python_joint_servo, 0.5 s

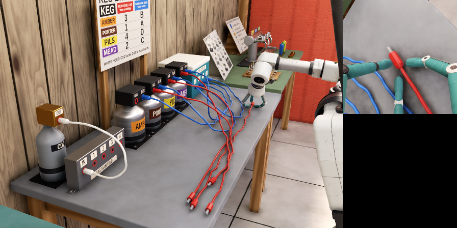R joints 109 92 -91 100 -130 80 75, 553 -704 15, 29 -61 -74, -32 67 -67, 28, tips 0 -22 199, 19 7 199, -18 8 199. Torso joints 157. Base. Camera 34 956 643, 48 -80 -37, -86 -52 0
arm.servo_j([1.897, 1.612, -1.581, 1.740, -2.274, 1.394, 1.302])
arm.gripper.move(0.028)
arm.move_thumb(0.000, -0.022, 0.199)
arm.move_index(0.019, 0.007, 0.199)
arm.move_middle(-0.018, 0.008, 0.199)
torso.move(0.157)
base.move(0.000, 0.000, 0.000)

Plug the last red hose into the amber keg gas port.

arm.servo_j([1.895, 1.614, -1.583, 1.736, -2.273, 1.387, 1.300])
arm.gripper.move(0.012)
arm.move_index(-0.006, -0.004, 0.190)
arm.move_middle(0.007, -0.003, 0.190)
